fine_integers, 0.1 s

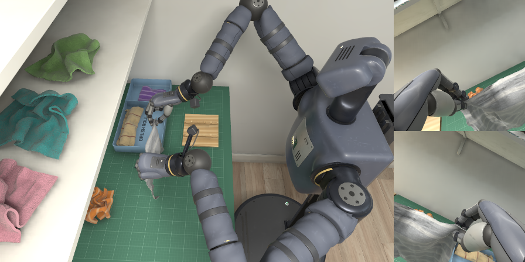R 605 -96 1087, 33 25 -91, 94 0 34, 0, tips 16 43 123, 23 55 124, 6 54 124, -10 43 56, -22 42 51. L 605 94 1087, 33 -24 -91, -94 0 -34, 0, tips 15 -41 126, 26 -48 125, 6 -49 127, -10 -43 56, -22 -42 51. Base. Camera 427 546 1840, 3 -63 -78, -100 -5 0
60521,-9608,108693,20731,21727,6417,0,1622,4294,12266,2304,5535,12434,550,5366,12393,-1006,4277,5566,-2184,4197,5115,60462,9354,108702,-20803,21679,-6315,0,1494,-4066,12578,2560,-4845,12512,612,-4949,12680,-964,-4282,5594,-2177,-4200,5113,0,0,0

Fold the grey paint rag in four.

60517,-9608,108697,20730,21727,6420,0,1644,4983,11974,2235,5189,12298,624,5144,12195,-1013,4278,5554,-2126,4124,5147,60458,9352,108706,-20804,21678,-6317,0,1630,-5923,11937,2185,-4057,12183,490,-4020,12142,-973,-4302,5574,-2112,-4123,5188,-8,0,1
